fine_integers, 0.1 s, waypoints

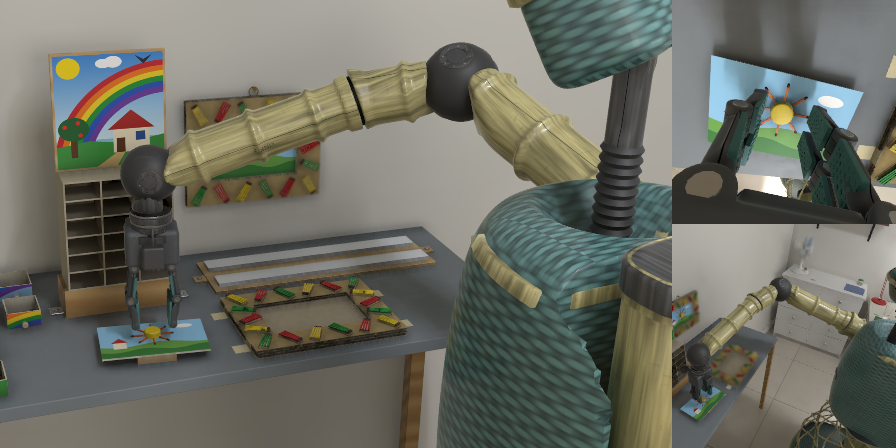R 757 247 838, 0 0 -100, -29 -96 0, 44. Base. Camera -745 789 1641, 80 -46 -38, -49 -87 4
75690,24688,83796,-31074,4596,73,4381,0,0,0

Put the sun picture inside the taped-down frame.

75725,24734,83470,-31036,4759,136,4382,8,0,6
